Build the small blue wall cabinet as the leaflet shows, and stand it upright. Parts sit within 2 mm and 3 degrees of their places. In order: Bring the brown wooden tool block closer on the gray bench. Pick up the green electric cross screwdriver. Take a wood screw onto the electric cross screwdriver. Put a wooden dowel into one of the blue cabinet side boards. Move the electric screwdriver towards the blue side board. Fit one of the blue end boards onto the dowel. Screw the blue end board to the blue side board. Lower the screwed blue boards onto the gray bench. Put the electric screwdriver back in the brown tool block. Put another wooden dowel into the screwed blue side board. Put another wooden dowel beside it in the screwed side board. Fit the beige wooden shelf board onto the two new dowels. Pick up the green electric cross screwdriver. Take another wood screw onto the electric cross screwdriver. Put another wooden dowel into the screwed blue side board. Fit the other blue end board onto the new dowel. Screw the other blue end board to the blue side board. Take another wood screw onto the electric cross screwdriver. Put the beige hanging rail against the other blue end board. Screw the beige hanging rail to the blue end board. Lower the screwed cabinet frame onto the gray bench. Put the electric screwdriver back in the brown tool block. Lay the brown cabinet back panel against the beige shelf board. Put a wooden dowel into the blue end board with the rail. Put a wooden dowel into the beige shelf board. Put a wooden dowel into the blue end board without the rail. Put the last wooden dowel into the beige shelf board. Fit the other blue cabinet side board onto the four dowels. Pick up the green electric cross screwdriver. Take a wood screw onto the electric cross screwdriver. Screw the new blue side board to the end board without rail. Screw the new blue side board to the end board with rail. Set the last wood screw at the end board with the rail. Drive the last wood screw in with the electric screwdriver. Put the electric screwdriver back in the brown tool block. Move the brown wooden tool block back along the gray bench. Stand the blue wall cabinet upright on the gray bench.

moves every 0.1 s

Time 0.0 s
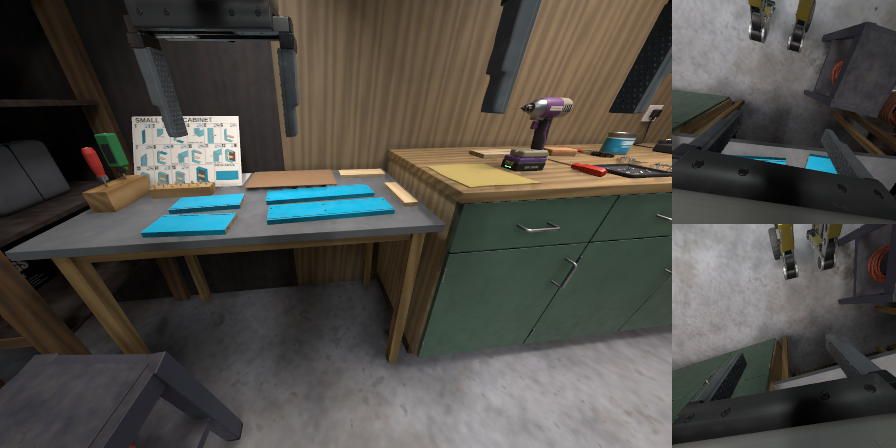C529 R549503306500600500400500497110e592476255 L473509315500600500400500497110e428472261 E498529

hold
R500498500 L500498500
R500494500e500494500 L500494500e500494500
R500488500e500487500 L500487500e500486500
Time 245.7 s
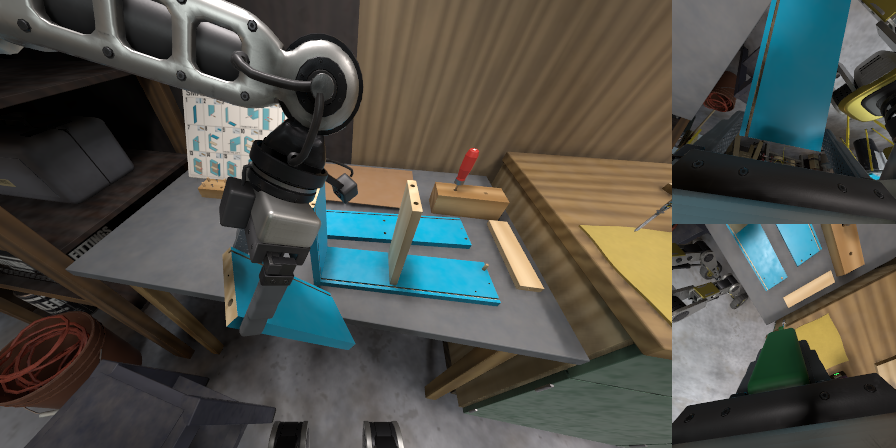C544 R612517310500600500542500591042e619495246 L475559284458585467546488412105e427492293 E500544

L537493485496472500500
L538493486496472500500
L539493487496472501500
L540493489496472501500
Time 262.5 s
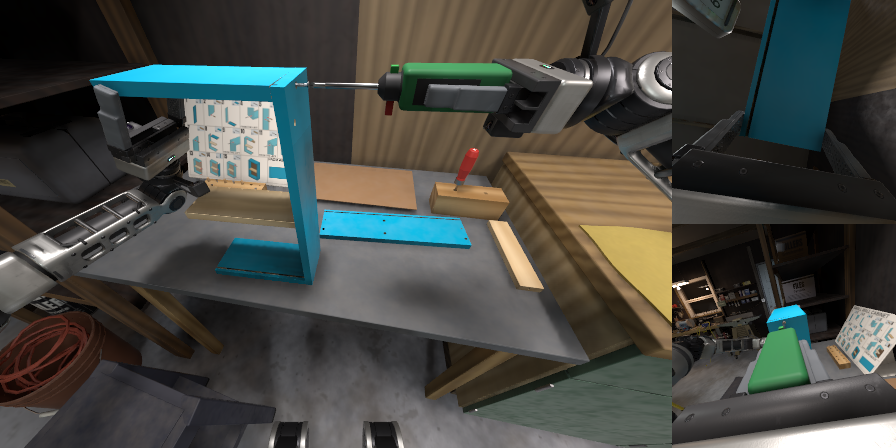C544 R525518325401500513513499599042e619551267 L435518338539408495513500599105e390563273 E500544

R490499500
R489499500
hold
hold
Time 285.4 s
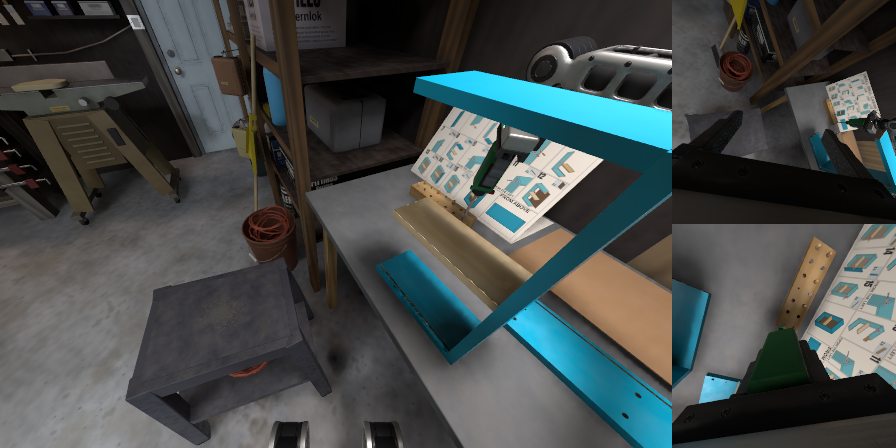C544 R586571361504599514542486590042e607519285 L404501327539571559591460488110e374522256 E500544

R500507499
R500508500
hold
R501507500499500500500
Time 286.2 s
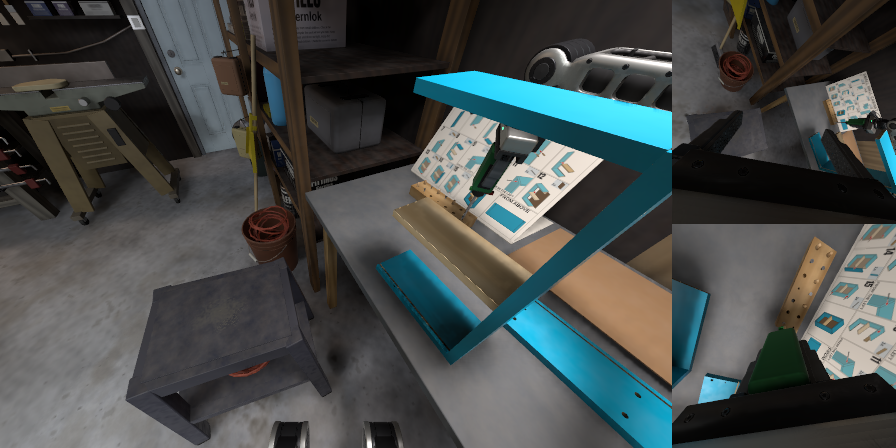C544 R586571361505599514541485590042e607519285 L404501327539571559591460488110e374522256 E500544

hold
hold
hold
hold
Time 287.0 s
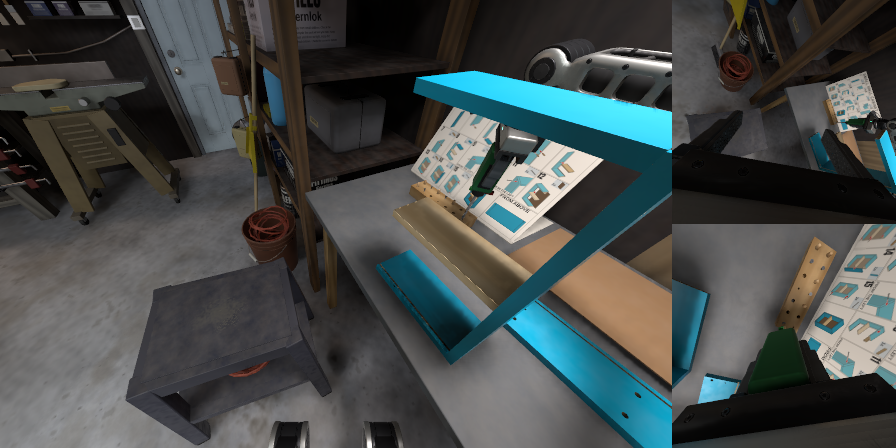C544 R586571361505599515541485590042e607519285 L404501327539571559591460488110e374522256 E500544

hold
hold
R501508500
hold
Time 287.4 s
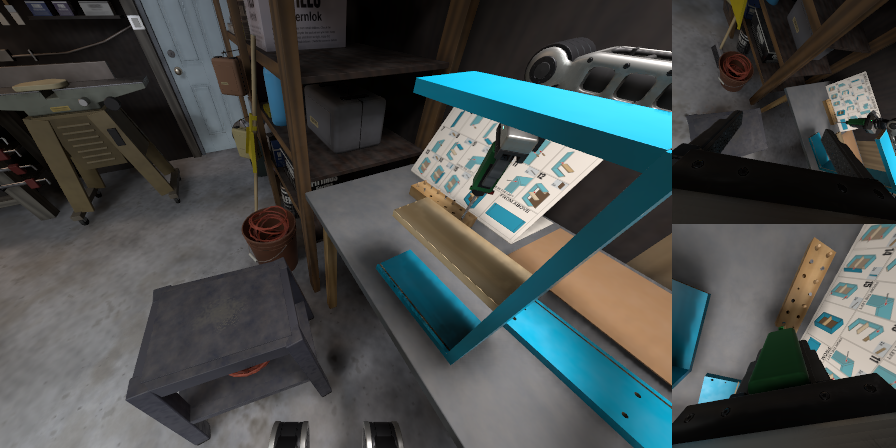C544 R586571361505599515542485590042e607519285 L404501327539571559591460488110e374522256 E500544

hold
hold
hold
hold
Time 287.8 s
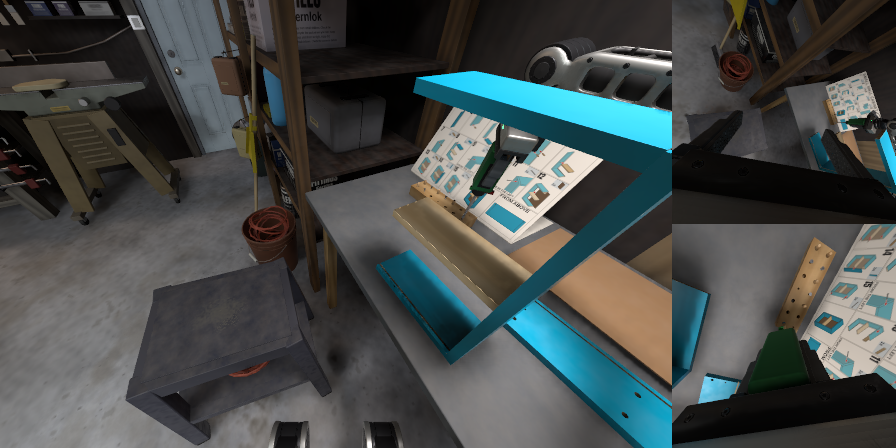C544 R586571361505599514542485590042e607519286 L404501327539571559591460488110e374522256 E500544

hold
hold
hold
hold
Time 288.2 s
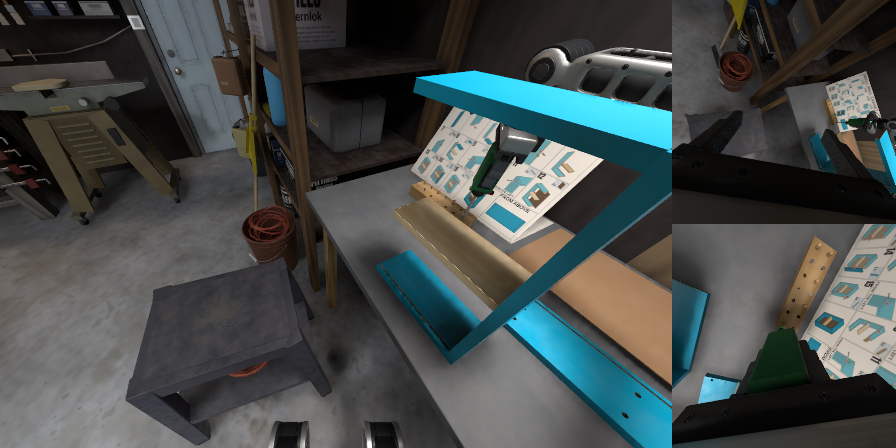C544 R586571361505599514542485590042e607519286 L404501327539571559591460488110e374522256 E500544

hold
hold
hold
hold
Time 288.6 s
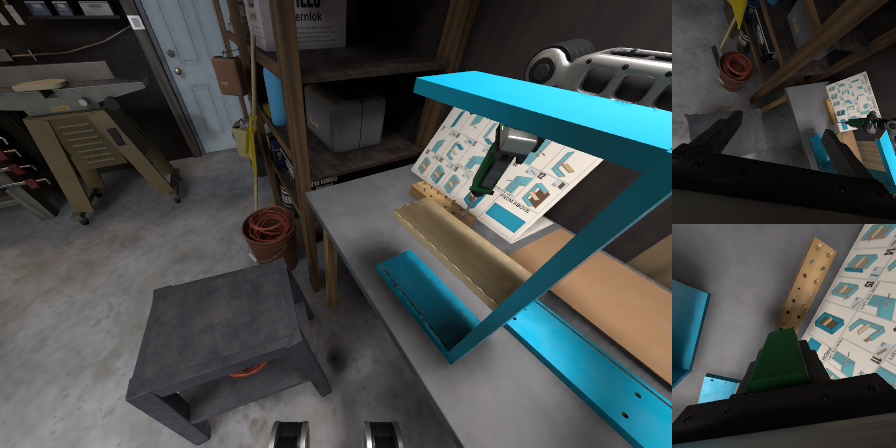C544 R586571361505599514542485590042e607519286 L404501327539571559591460488110e374522256 E500544

hold
R501500499 L509502512499502500500
R501495500 L519504525497503500500
R501483501 L530505539495504502500
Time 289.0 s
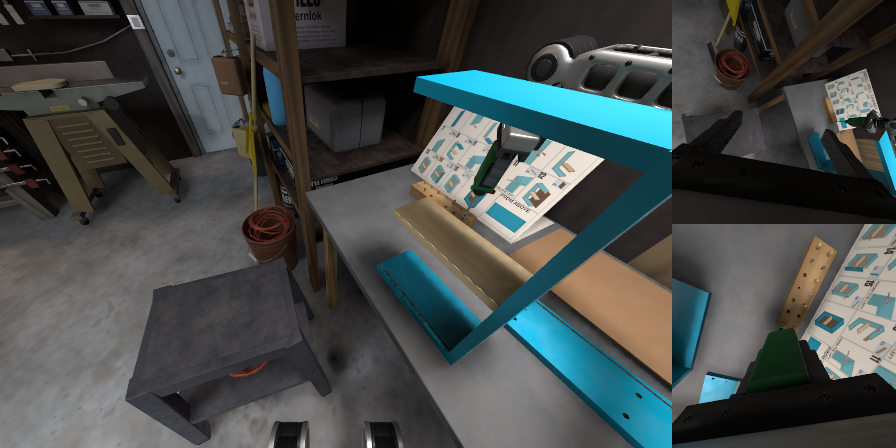C544 R586570361504599513542486590042e607519285 L409502334540573555591460487110e376521260 E500544

R500472500 L536503546495503505496
R499468498e497486499 L540499549496501508500
R500470495500498502500e500486495 L539493550498498512492
R500468481500495506500 L533482548502493518500
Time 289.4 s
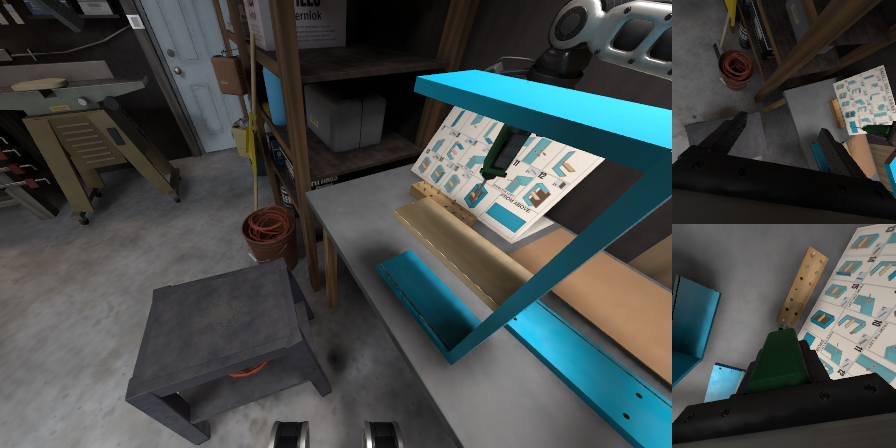C544 R586557359502599513540487591042e606513284 L426501355530581551595472489098e391513280 E500544

R500465465501493511500 L525469544506489523491
R499461453502492515500 L514453533511485526500
R497460447503491517500 L504444523514483526491
R495459446506491516500 L496447512514485521500
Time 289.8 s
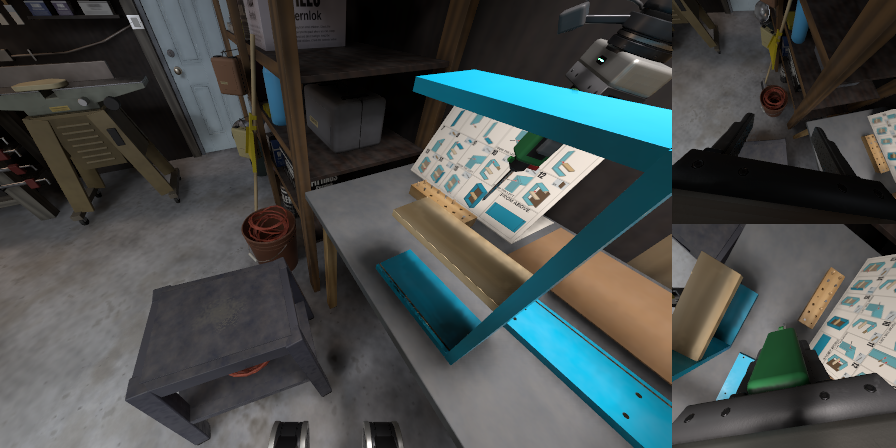C544 R585541339479596516531491595042e618514270 L431482368488576564599508508080e412494288 E500544

R495459449508491514500 L494458504511489516500
R496465459509491510500 L494476500506494509500
R497474470508492506500 L497492500503498503500
R498486484505495503500
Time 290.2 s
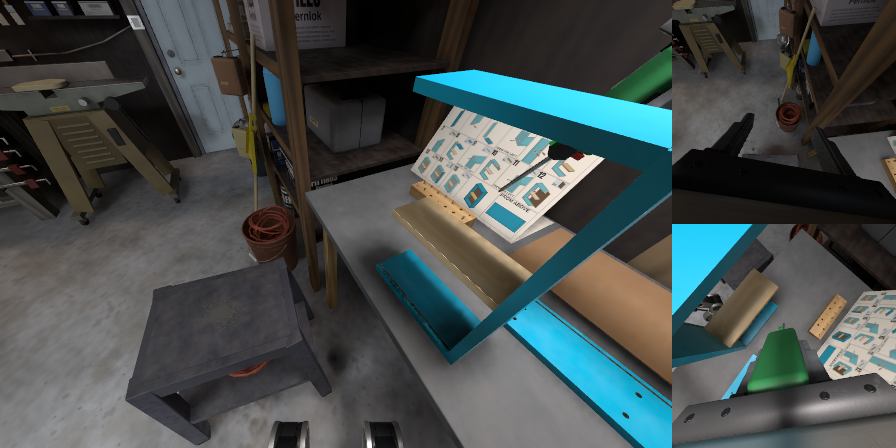C544 R584528324465590525521482596042e625518255 L429473368476569568597518516080e419488287 E500544

hold
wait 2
R500499500
hold
hold
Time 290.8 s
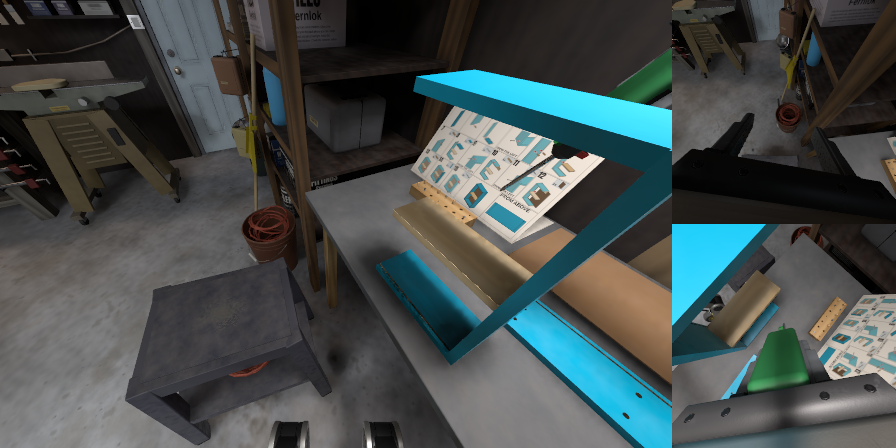C544 R584528323464590525521482596042e626518254 L429473368476569568597518516080e419488287 E500544

R501508510498502498500e498496504
R503519521495504495500e494493514
R503532534493506493500e490494524 L500500500
R504541542492508491500e485494533
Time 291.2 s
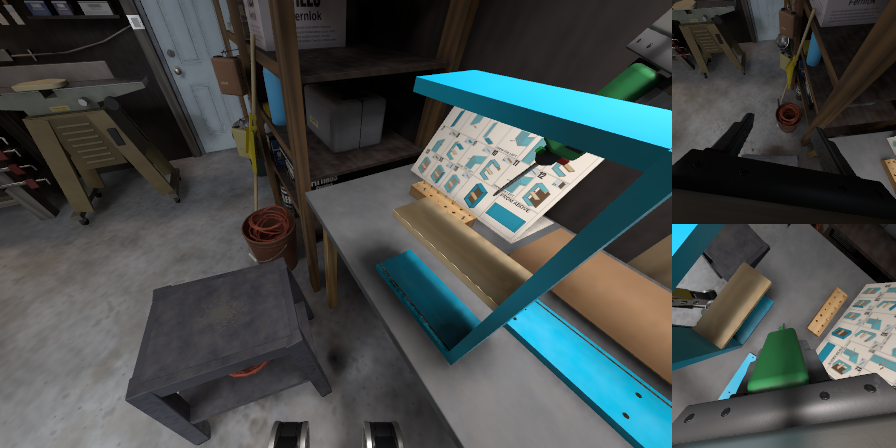C544 R585533330470593522524485596042e623516260 L429473368476569568597518516080e419488287 E500544

R505544546492508490500
R505543547493508490500
R505543547493508490500
R505542546493508490500
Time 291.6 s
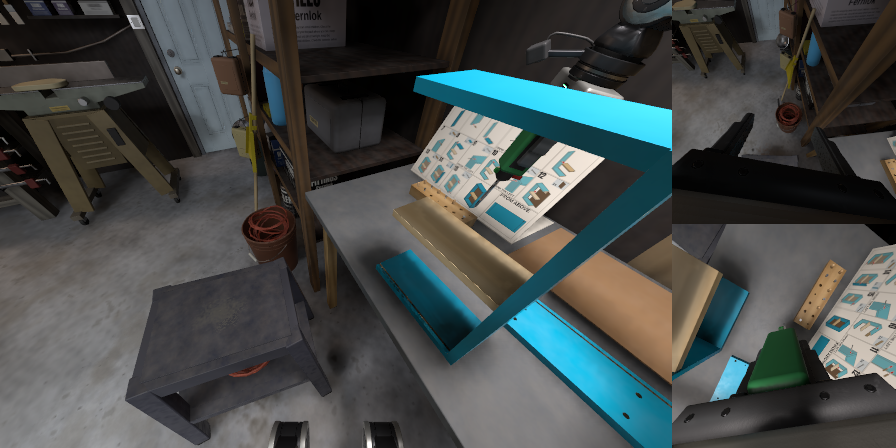C544 R587554352487599511535494594042e613515277 L429473368476569568597518516080e419488287 E500544

R504535538495507491500
R503525527497506493500
R502511514
R501502504500501499500
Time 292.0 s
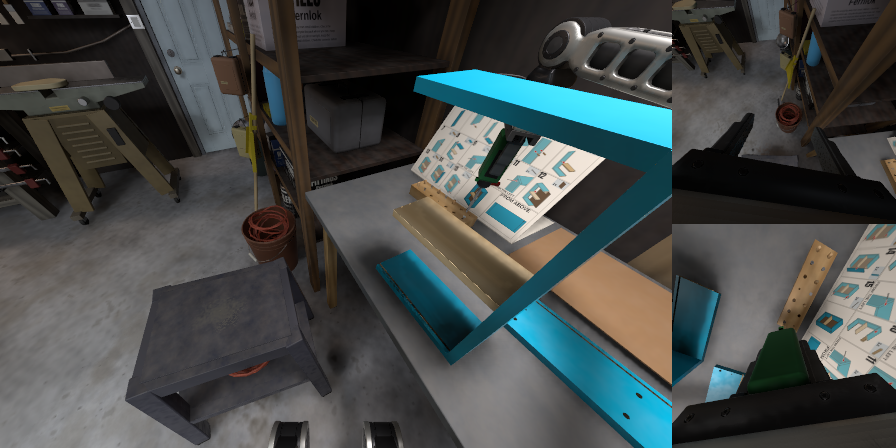C544 R588566363497600506542496591042e602518289 L429473368476569568597518516080e419488287 E500544

hold
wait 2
L500500500
hold
hold
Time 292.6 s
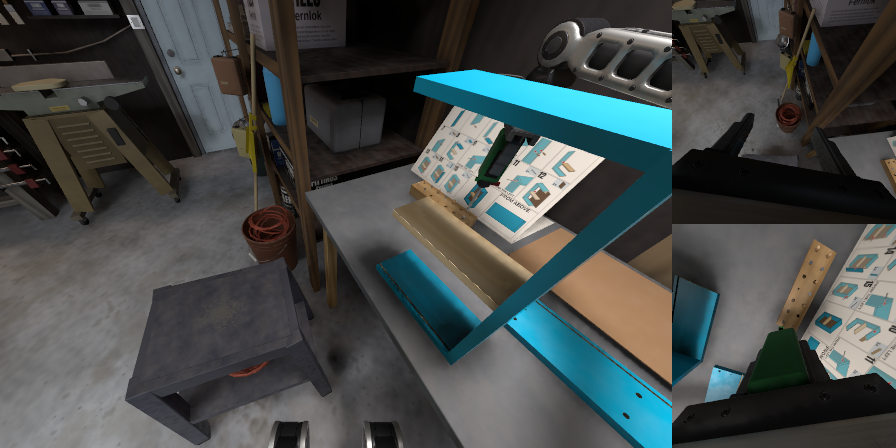C544 R589566364498600506542496591042e602518290 L429473368476569568597518516080e419488287 E500544

R500502500
R500504500
R500507499
R500508499e502500498
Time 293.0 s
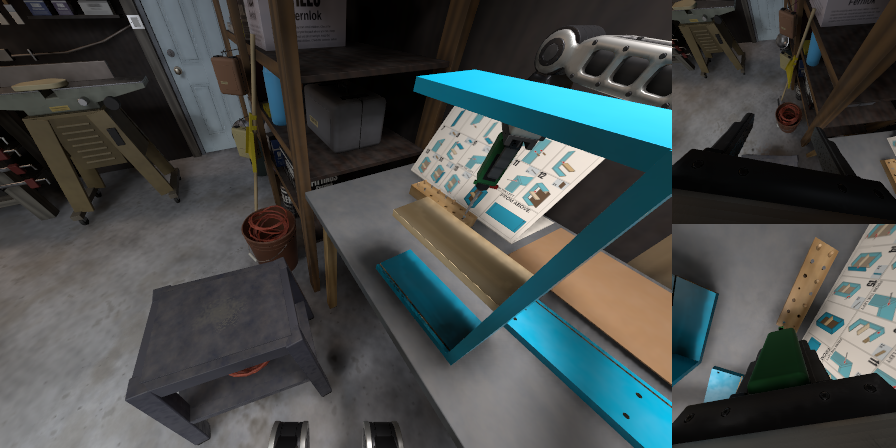C544 R589568364498600506542496591042e602519289 L429473368476569568597518516080e419488287 E500544

R501508499
R500505500
R500505500
R500507500
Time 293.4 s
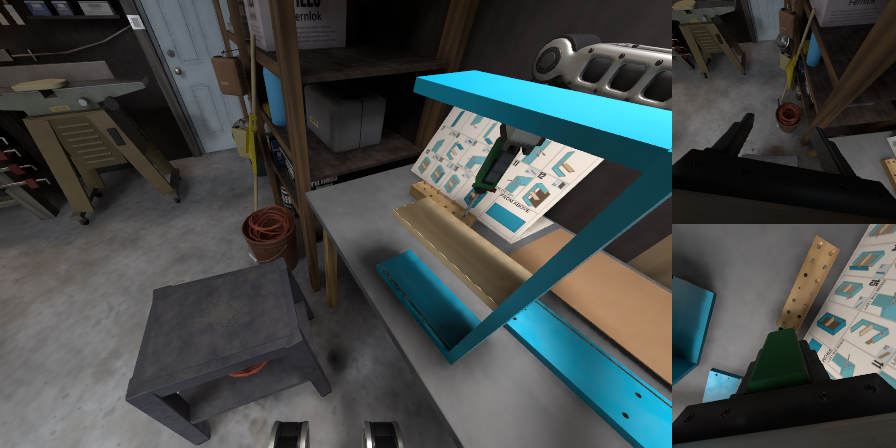C544 R589570364497600507542495591042e603519289 L429473368476569568597518516080e419488287 E500544

R500508500
R500510499
hold
R501508500
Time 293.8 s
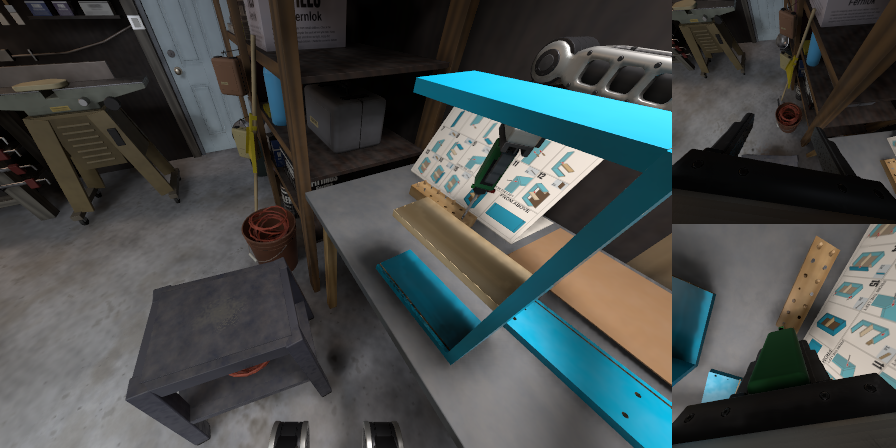C544 R589571364498600507542494591042e603519289 L429473368476569568597518516080e419488287 E500544

R501508500498500500500
hold
hold
hold
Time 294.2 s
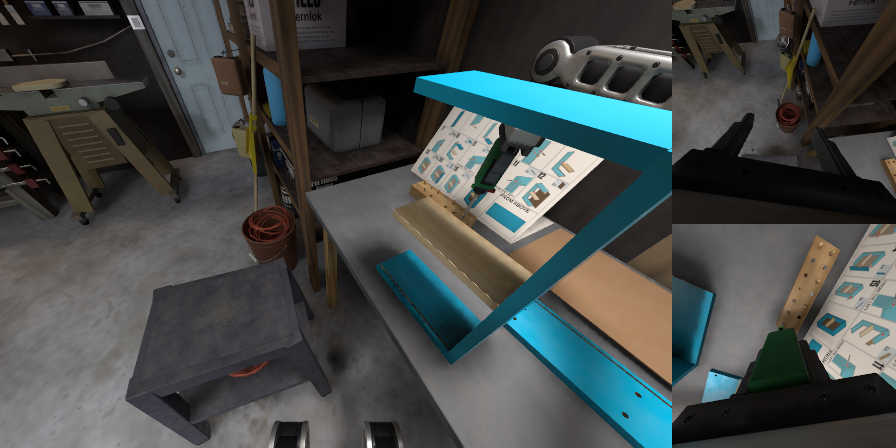C544 R589571364498600507542495591042e603519290 L429473368476569568597518516080e419488287 E500544

hold
hold
hold
hold
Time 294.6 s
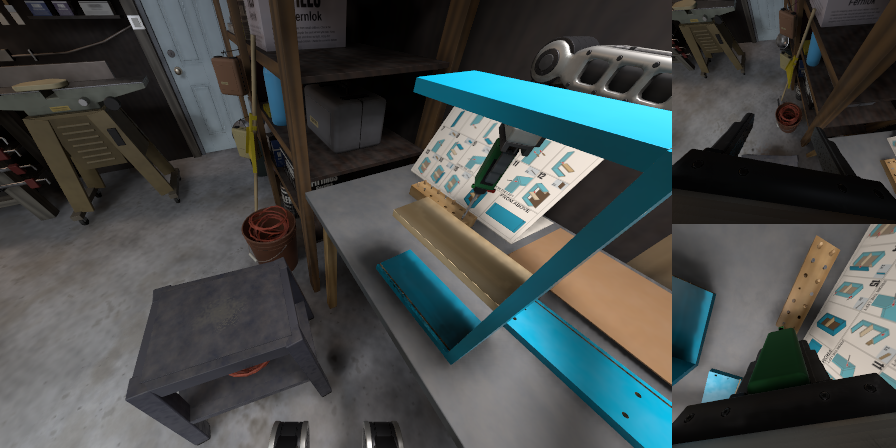C544 R589571364498600507542495591042e603519290 L429473368476569568597518516080e419488287 E500544

hold
hold
R501505499
R501502499
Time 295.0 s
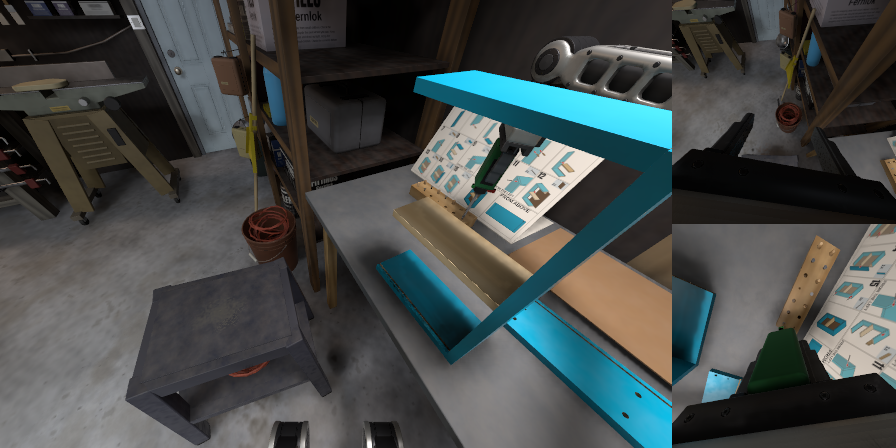C544 R589571364498600506542495591042e603519289 L429473368476569568597518516080e419488287 E500544

R501496499
R500489500
R499481500
R499477499
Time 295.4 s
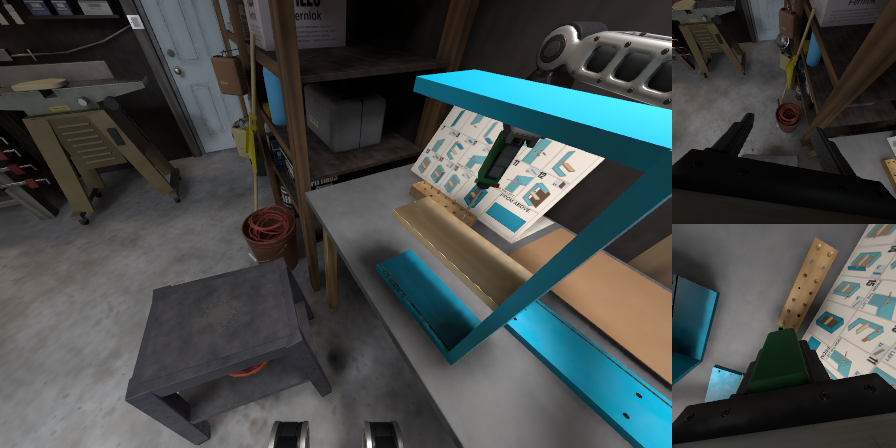C544 R589566364498600505542496591042e602518290 L429473368476569568597518516080e419488287 E500544

R500476500
R500476500
R500479500
R499485500
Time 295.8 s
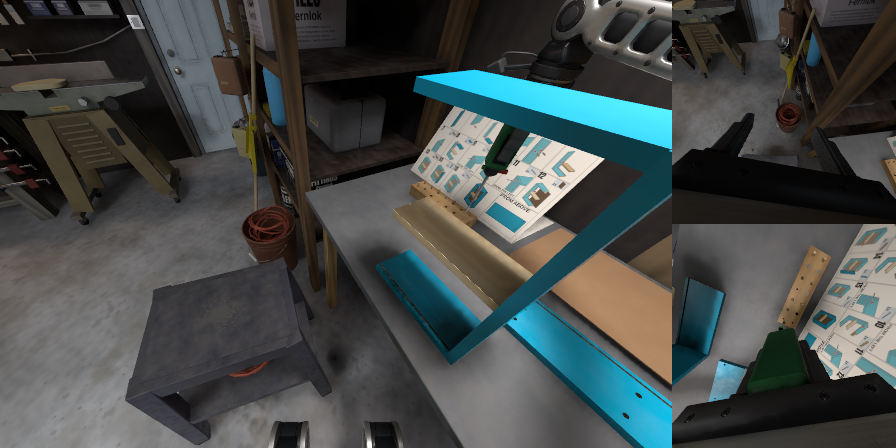C544 R589557363498600505542496591042e600514290 L429473368476569568597518516080e419488287 E500544

R500492500
hold
hold
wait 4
R499493491502498502500
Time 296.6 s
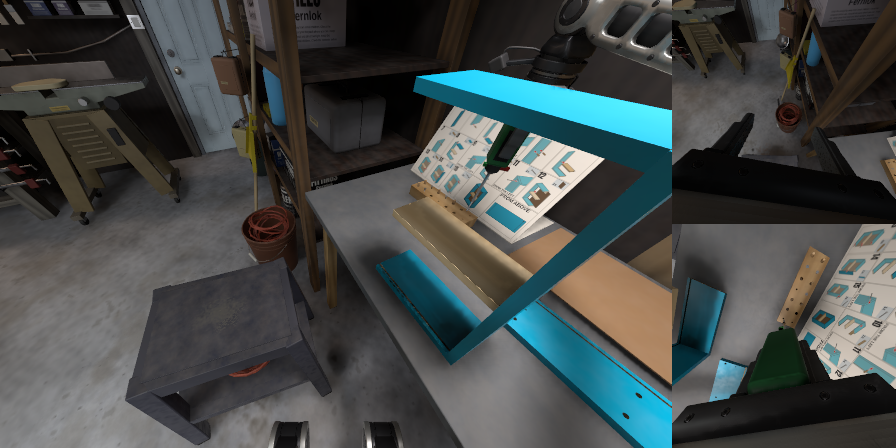C544 R589556364498600505542496591042e600514290 L429473368476569568597518516080e419488287 E500544

R497485480504496505500e524494477
R496475467506494508500e533494466
R495468457506492510500e535498460
R495465452507492510500e534502456
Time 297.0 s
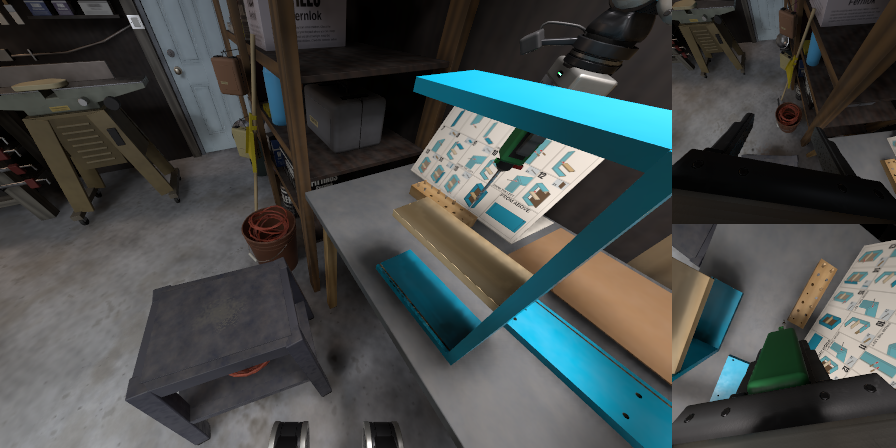C544 R587547351487598513534493594042e612512277 L429473368476569568597518516080e419488287 E500544

R495465451507492510500e529505456
R494465451508492510500e524508459
R494466453508492510500e519509463
R496472462507493508500e514509469
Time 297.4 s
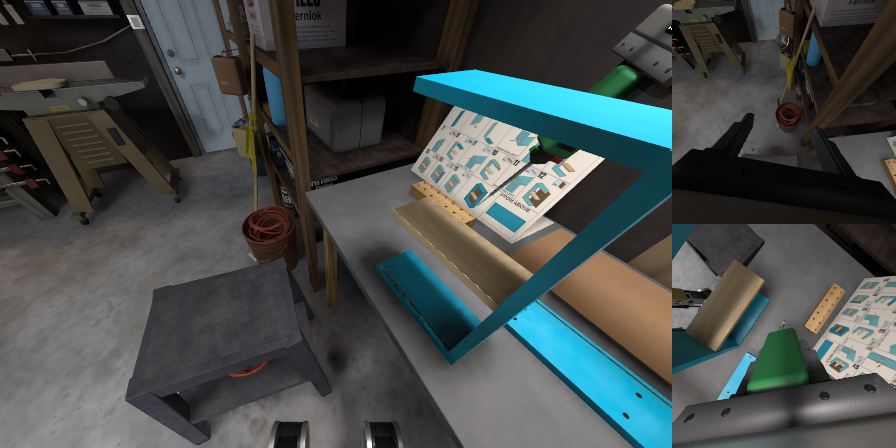C544 R585533331471593522525485596042e623515259 L429473368476569568597518516080e419488287 E500544

R497480474505494506500e508506480
R498489487
R499495496501499502500
hold
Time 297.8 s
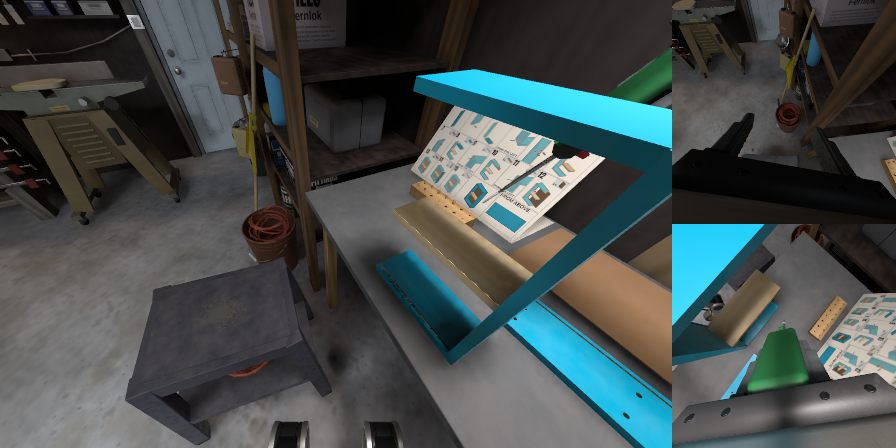C544 R584527323465590525521482596042e626517253 L429473368476569568597518516080e419488287 E500544

R500499500500500500500
B500500499
B498500492
B493500479
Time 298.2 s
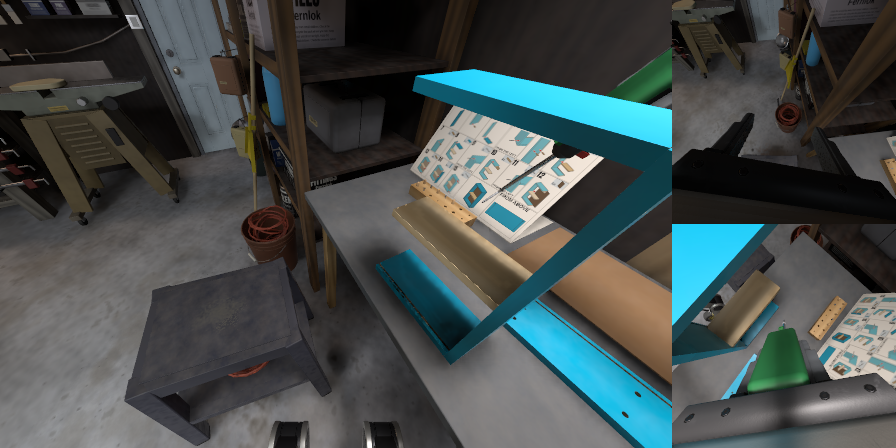C544 R584527323465590525521482596042e626517253 L429473368476569568597518516080e419488287 E500544

R501499498 L501499499 B488500464
R502499497 L502499498 B484501451
L502499499 B481501440
B479501432
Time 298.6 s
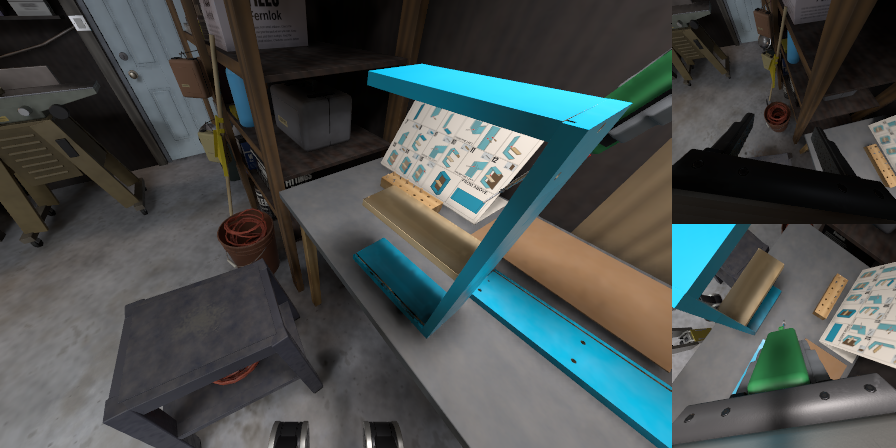C544 R584528323465590525521482596042e626517253 L430473368476569568597518516080e419488287 E500544

L501499500 B478501428
R501499499 B478502427
B478502430
B480502436
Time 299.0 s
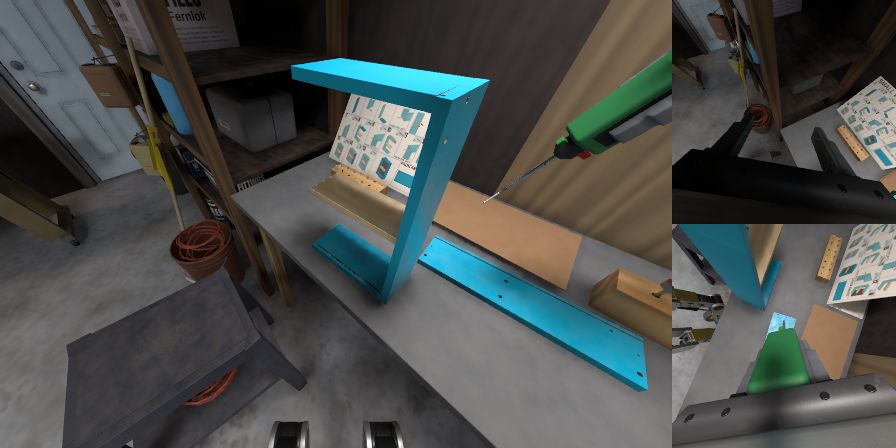C544 R585528323465590525521482596042e626517253 L430473369476569568597518516080e419487287 E500544

B483501445
L499501500 B487500456
R499499501 L498501500 B491500470
R498499501 B496500485
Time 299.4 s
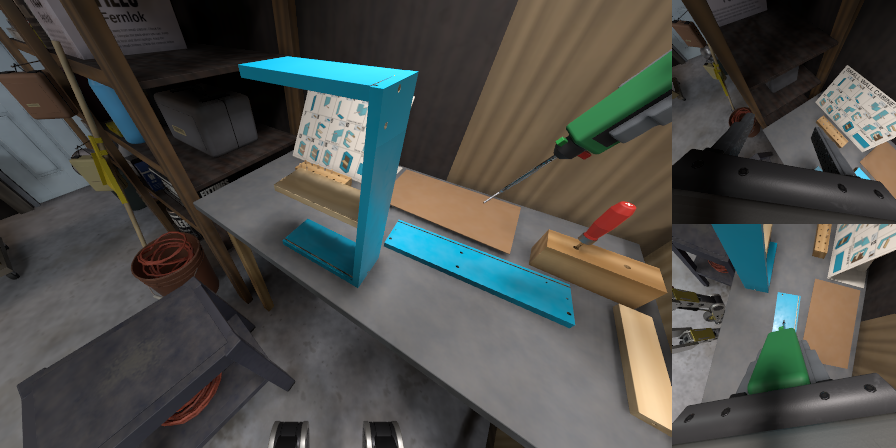C544 R585528323465590525521482596042e626517253 L430473368475569568597518517080e419488287 E500544

L497500500 B499500494
B500500492
B499500483
R501499500 B497500473
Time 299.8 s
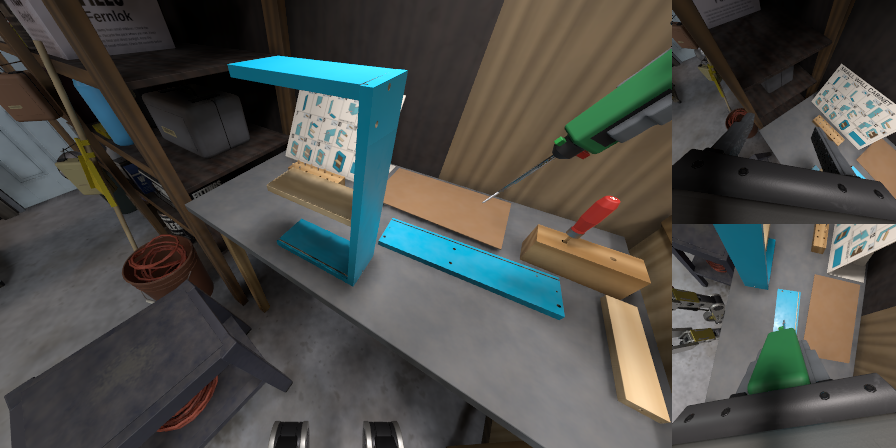C544 R584527323465590525521482596042e626517253 L429473368476569568597518516080e419488287 E500544

R501499499 L502500500 B497500464
B496500456
B496500449
B495500443
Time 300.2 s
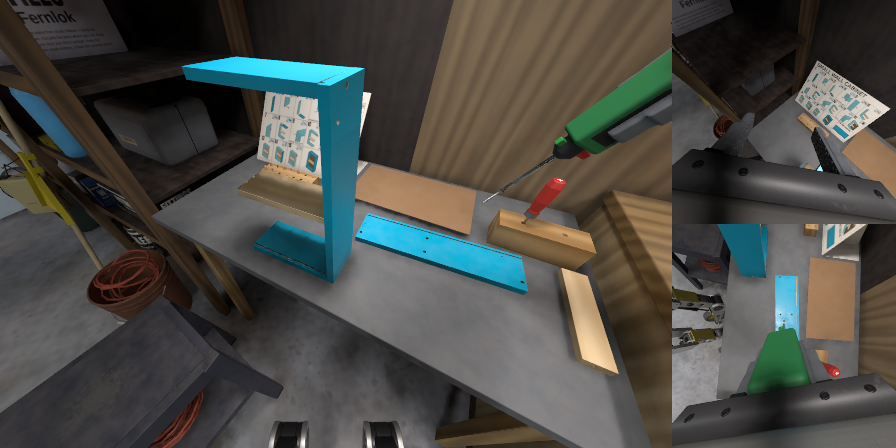C544 R584528323465590525521482596042e626517253 L430473369476569568597518516080e419488287 E500544

R501499499 L501499499 B495501437
B495501431
B495500426
L500500500 B494500423
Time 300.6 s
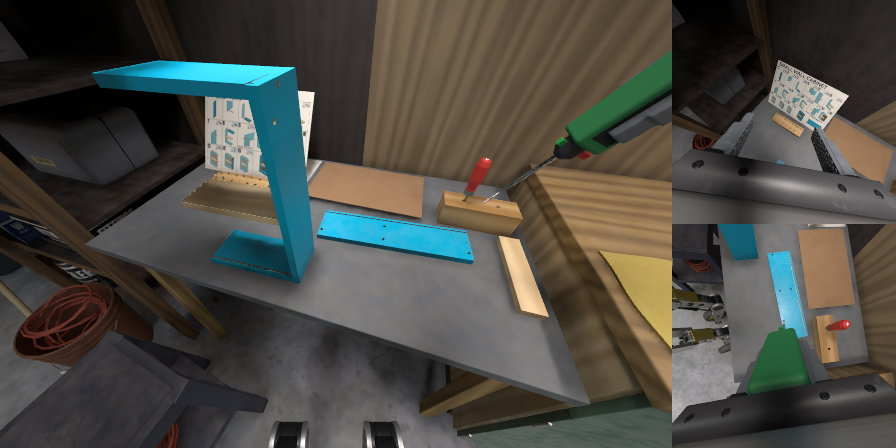C544 R585528323465590525521482596042e627517249 L430473369476569568597518516080e421488289 E500544

R501499499 B494500420
B494501418
B494501417
L500500500 B493501416
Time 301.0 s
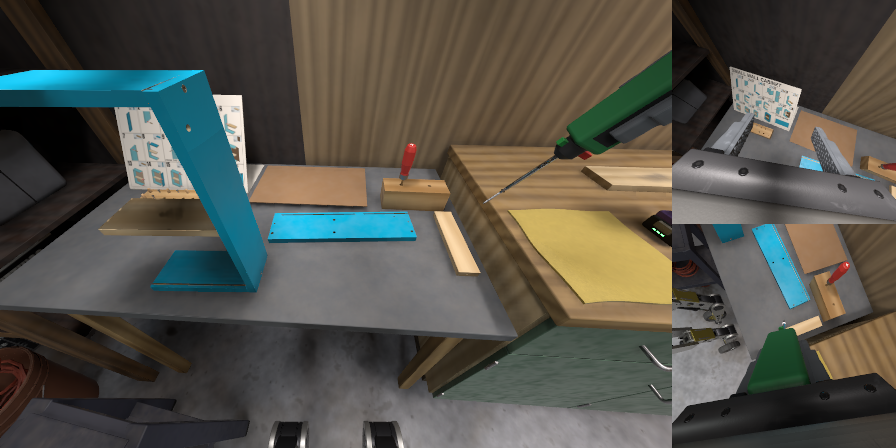C544 R585528323465590525521482596042e627517249 L430473369476569568597518516080e421488289 E500544

B493500417
B494500419
B494500422
B494501425
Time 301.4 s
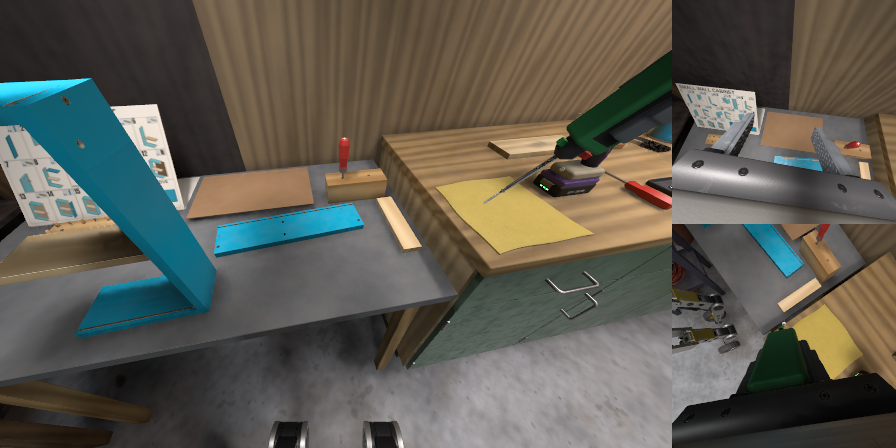C544 R585528323465590525521482596042e627517249 L430473369476569568597518516080e421488289 E500544

B495501429
B495500435
R499499501 L499500500 B496500441
B496500447
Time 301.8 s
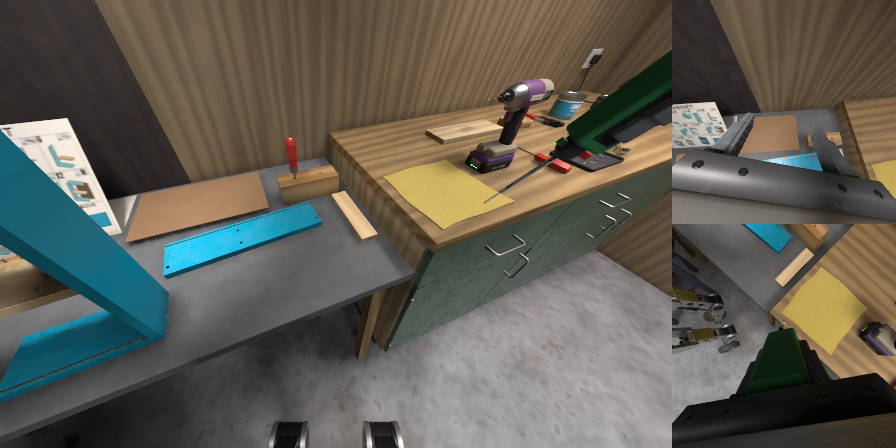C544 R585528323465590525521482596042e626517253 L430473369475569568597518516080e419488287 E500544

B496500454
L498500499 B497500462
B498500471
R499499501 B499500479
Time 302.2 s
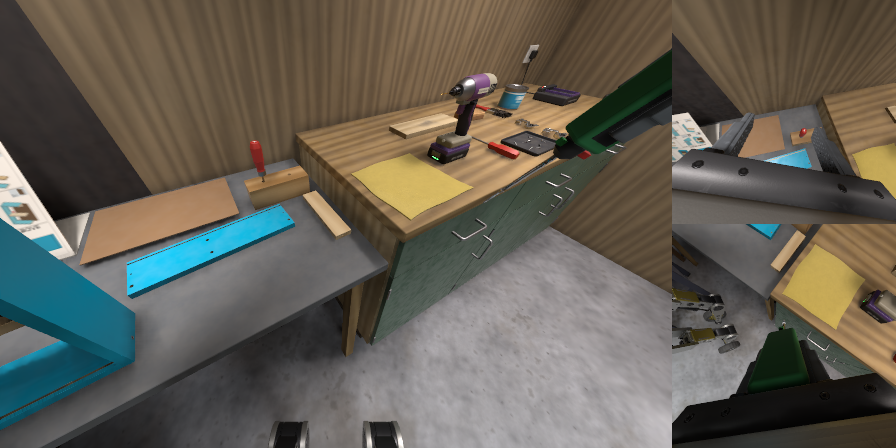C544 R585528323465590525521482596042e626517253 L430473368475569568597518516080e419488287 E500544

B499500487
R499499500 L499500500
hold
hold
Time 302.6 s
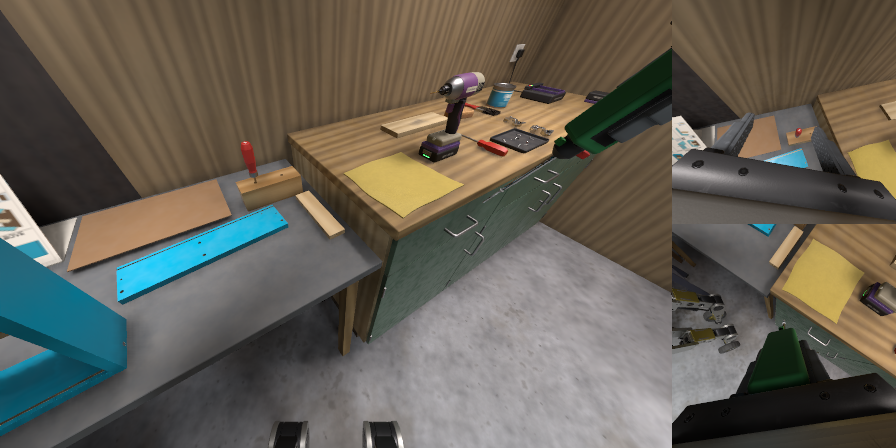C544 R584528323465590525521482596042e626517253 L429473368476569568597518516080e419488287 E500544

hold
R500499500
hold
hold
L508511501498498499500
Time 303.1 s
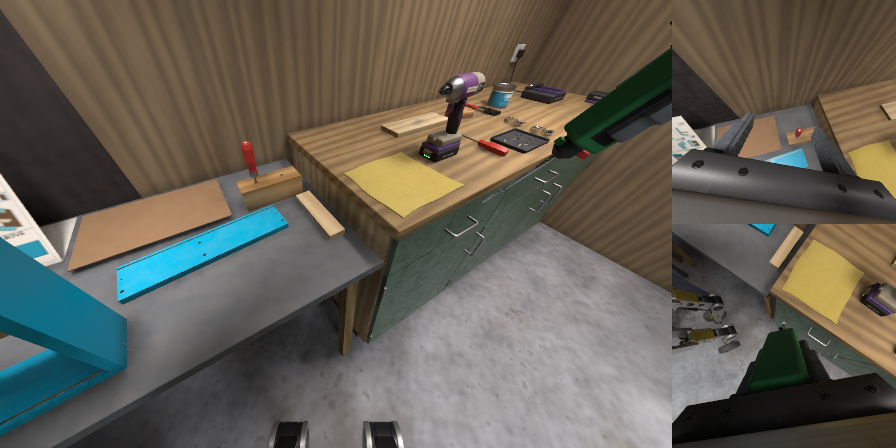C544 R584527323465590525521482596042e626517253 L429473368476569568597518516080e419488287 E500544

L517525501497496497500
L526540503496494496500
L530551503495493496500
L533557504494493496500
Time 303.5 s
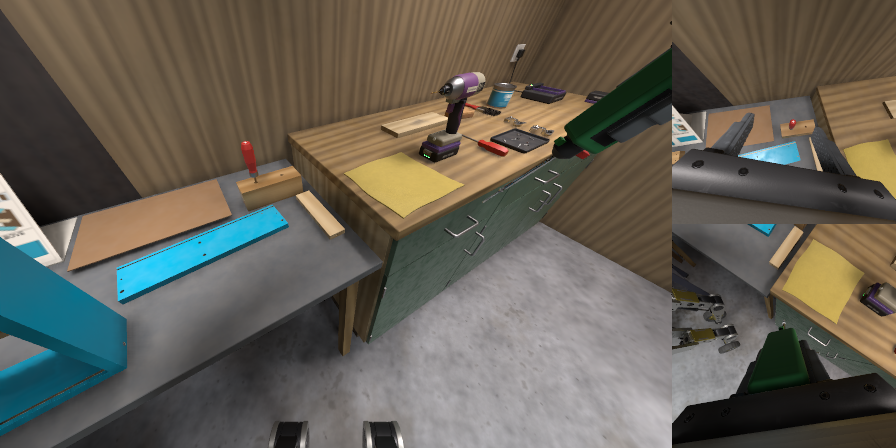C544 R584527323465590525521482596042e626517253 L439489369474574562596514523080e419494292 E500544

L533558504495493496500
L531559503496494496500
L529559503496495496500
L528559503496495496500
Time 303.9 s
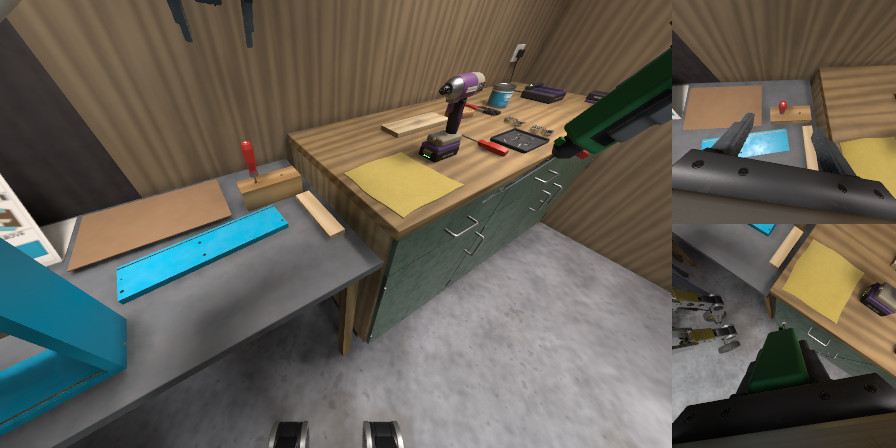C544 R584528323465590525521482596042e626517253 L451511371472578556594511531080e421505298 E500544

L529560503496495496500
L528560503496495496500
L527560503497495496500
L526560503497495496500
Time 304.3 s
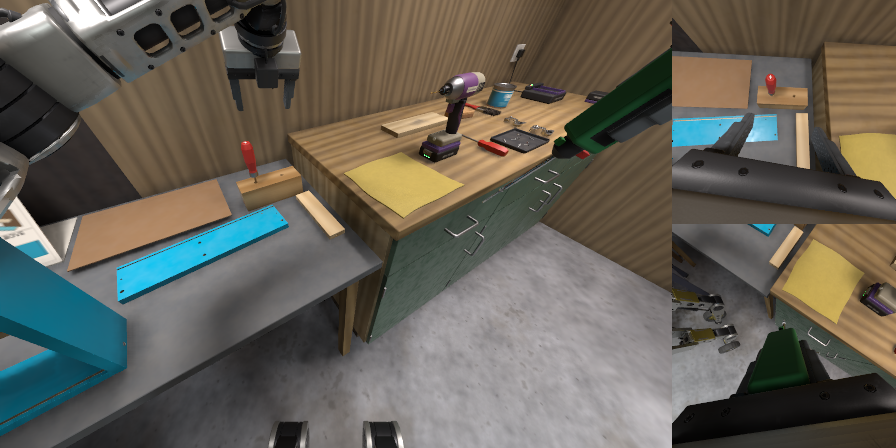C544 R584527323465590525521482596042e626517253 L465540372473583549592508538080e426517303 E500544

L526560502497495496500
L525561503497495496500
L525561503498496496500
L524561503497496496500
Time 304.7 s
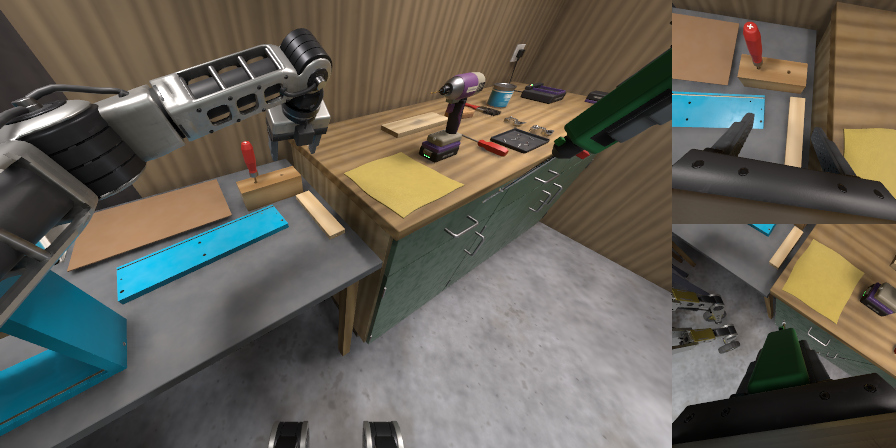C544 R584528323465590525521482596042e626517253 L476566374474586543589504545080e433530306 E500544

L523561502497495496500
L523562502498495496500
L522559502498496496500
L517548502498496496500
